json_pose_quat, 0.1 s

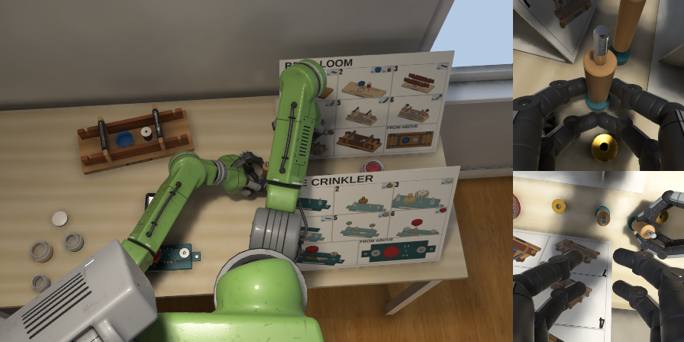R 496 -398 190, -1 -1 -100, 3 100 -2, 28, tips 18 -22 147, 18 22 147, -18 22 147, -18 -21 146. L 477 -304 41, 5 -71 -70, -100 -7 0, 16, tips 18 16 146, 18 -16 146, -18 -6 142, -18 6 142. Base. Camera -61 -158 1469, 36 -9 -93, -25 -97 0
{"right": {"position": [0.496, -0.398, 0.190], "rotation": [0.004, -0.016, -1.000, 0.008], "gripper": 0.028, "thumb": [0.018, -0.022, 0.147], "index": [0.018, 0.022, 0.147], "middle": [-0.018, 0.022, 0.147], "ring": [-0.018, -0.021, 0.146]}, "left": {"position": [0.477, -0.304, 0.041], "rotation": [0.262, 0.675, -0.630, 0.281], "gripper": 0.016, "thumb": [0.018, 0.016, 0.146], "index": [0.018, -0.016, 0.146], "middle": [-0.018, -0.006, 0.142], "ring": [-0.018, 0.006, 0.142]}, "base": [0.000, 0.000, 0.000]}

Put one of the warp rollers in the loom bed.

{"right": {"thumb": [0.018, -0.021, 0.146], "ring": [-0.018, -0.022, 0.146]}, "left": {"position": [0.477, -0.304, 0.048], "gripper": 0.001, "thumb": [0.018, 0.000, 0.140], "index": [0.018, 0.007, 0.136], "middle": [-0.018, 0.004, 0.137], "ring": [-0.018, -0.004, 0.138]}}
